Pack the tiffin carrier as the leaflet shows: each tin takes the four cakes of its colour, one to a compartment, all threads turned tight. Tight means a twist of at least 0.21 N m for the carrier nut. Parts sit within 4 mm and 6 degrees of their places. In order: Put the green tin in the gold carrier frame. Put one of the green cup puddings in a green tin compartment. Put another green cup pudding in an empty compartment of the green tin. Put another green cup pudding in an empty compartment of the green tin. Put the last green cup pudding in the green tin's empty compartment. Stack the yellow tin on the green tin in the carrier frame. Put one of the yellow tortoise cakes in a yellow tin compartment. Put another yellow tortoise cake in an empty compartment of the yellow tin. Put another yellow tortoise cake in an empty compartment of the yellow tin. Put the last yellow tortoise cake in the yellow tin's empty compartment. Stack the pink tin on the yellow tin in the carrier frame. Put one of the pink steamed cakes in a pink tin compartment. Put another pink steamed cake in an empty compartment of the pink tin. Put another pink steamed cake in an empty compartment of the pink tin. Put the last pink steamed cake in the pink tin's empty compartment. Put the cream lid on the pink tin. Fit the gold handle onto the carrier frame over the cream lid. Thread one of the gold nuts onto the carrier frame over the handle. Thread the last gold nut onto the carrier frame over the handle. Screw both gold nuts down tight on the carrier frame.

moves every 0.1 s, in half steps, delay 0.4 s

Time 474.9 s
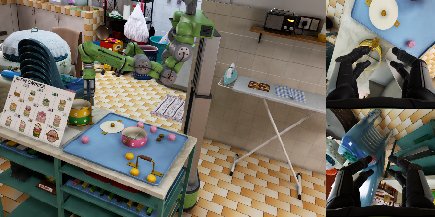C528 R429709772448585508540533414035t518474647i518525646m482525646r482474646e522703758 L418686620505600500510500400050t519533646i518467647m482467646r482533647e485642642

Re498498499 L585552415499540497500e546542481
L583550416499540497500e543538482
Re497500501 L582552418498540499500e539540480
L582550418500540500500e537534481
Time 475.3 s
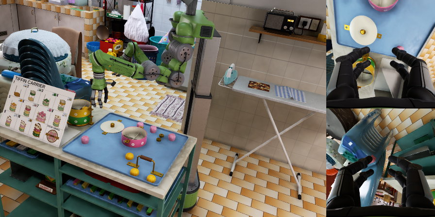C528 R429709772448585508540533414035t518474647i518525646m482525646r482474646e522703759 L436693602505600499480500402050t519533646i518467647m482467646r482533647e498649637

Re498498499 L582550418498538499500e535528480
L581550420498538499500
L579548421498538499500
L577548425498536499500
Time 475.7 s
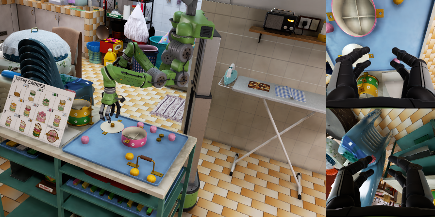C528 R429709772448585508540533414035t518474647i518525646m482525646r482474646e521704759 L453704584505600497451500413050t519533646i518467647m482467646r482533647e508657633

L562544438497530501500
L547540453497522501500
L531532470498514499500
L520522485498508499500
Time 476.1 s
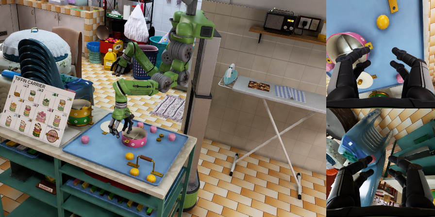C528 R429709772448585508540533414035t518474647i518525646m482525646r482474646e521703759 L470715566504600496429500430050t519533646i518467647m482467646r482533647e515662629

L510512493
L505506498
L504502500
L504500502500502500500
